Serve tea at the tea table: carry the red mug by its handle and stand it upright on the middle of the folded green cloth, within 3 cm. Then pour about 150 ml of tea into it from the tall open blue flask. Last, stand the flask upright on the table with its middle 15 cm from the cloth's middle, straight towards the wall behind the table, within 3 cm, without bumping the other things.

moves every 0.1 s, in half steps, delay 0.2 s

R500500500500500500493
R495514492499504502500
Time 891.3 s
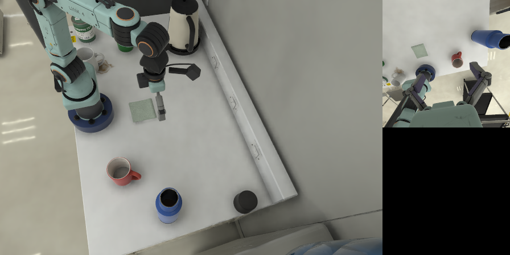C562 R493632338500600500532500405092e434584372

R489534484500510504482
R480564468498520511500
R469592455498528515484
R464614445498534518500
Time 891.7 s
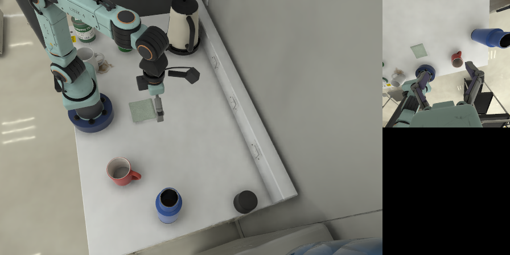C562 R492635336499600500529500404074e434584372

R460626440497538520490
R460632440497538520500
R459634441498538518493
R459636444498536518500
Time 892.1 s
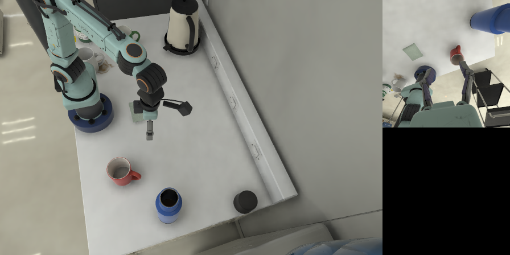C562 R487651328490599500512501401057e439586370

R461636445499536516496
R463638449499534516500
R465638450500534514500
R470626458499530513500
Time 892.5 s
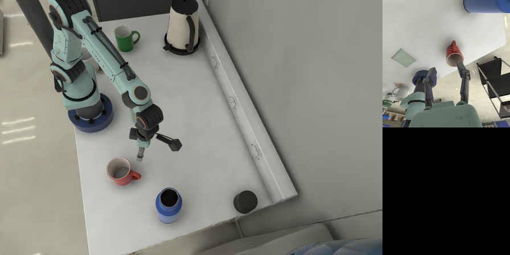C562 R481672320481598503492501400047e448590363

R474608465500524512500
R483576475500518507500
R490544486
hold
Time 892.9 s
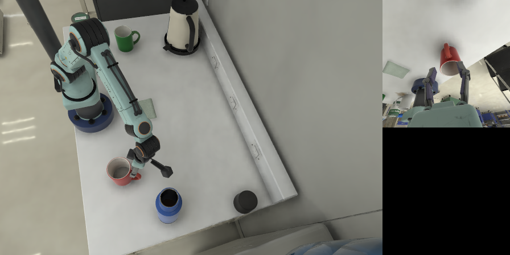C562 R476691313474596506477500403047e458598353

hold
R500502500
hold
hold
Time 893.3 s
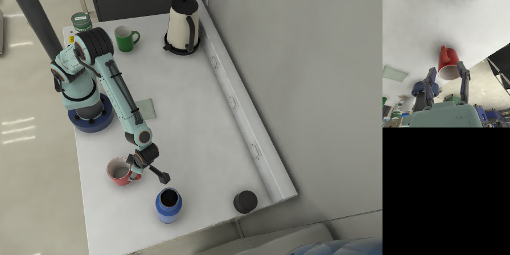C562 R475695312474596507474500403047e460601350

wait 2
R500522500500498500493
R497544501500498500486
R496570502500496500500
R493582503500496500492
R490576505500496500500
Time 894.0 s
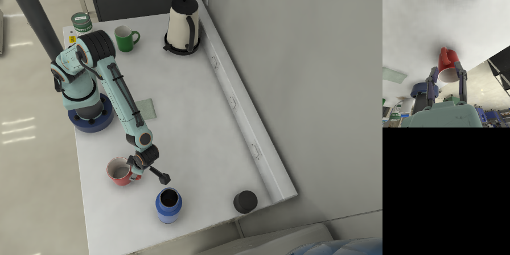C562 R475698312474596507475500403033e461602350

R485562505
R488540504
hold
hold
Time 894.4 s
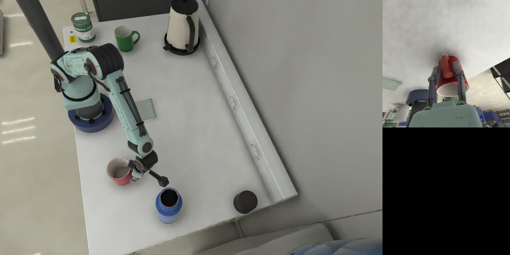C562 R474709313473596507476500403030e465608346

R500502500500500500470
hold
R500500500
hold
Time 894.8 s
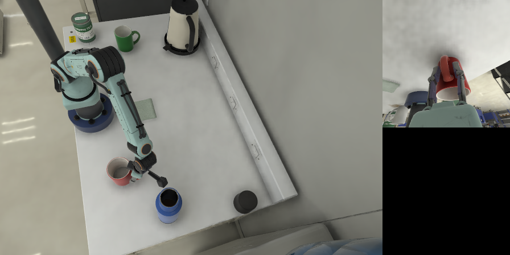C562 R473711313473596507477500403025e465609345

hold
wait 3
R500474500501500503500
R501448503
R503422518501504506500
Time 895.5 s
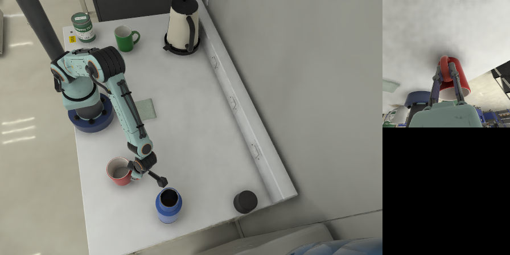C562 R473711313473596507477500403012e465609345

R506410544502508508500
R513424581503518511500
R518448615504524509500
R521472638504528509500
